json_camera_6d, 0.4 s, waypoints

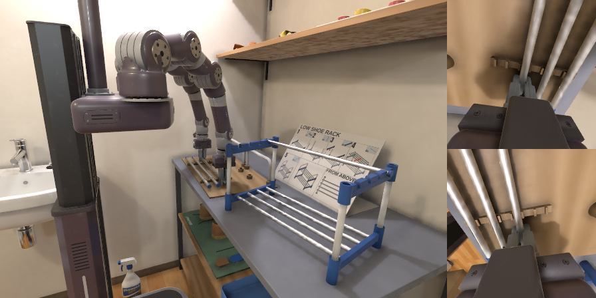R -1 147 1098, -2 97 26, 93 -8 35, 11. L -123 63 1401, -2 97 26, -93 8 -35, 11. Base. Camera 446, 2 -97 -26
{"right": {"position": [-0.001, 0.147, 1.098], "rotation": [-0.361, -0.248, 0.899, 0.932, -0.076, 0.353], "gripper": 0.011}, "left": {"position": [-0.123, 0.063, 1.401], "rotation": [0.359, 0.250, -0.899, -0.933, 0.078, -0.351], "gripper": 0.011}, "base": [0.000, 0.000, 0.000]}

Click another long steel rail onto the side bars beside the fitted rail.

{"right": {"position": [0.032, 0.014, 1.024], "rotation": [-0.381, -0.246, 0.891, 0.925, -0.096, 0.368], "gripper": 0.000}, "left": {"position": [-0.097, -0.069, 1.321], "rotation": [0.371, 0.252, -0.894, -0.929, 0.097, -0.358], "gripper": 0.000}, "base": [0.000, 0.000, 0.000]}
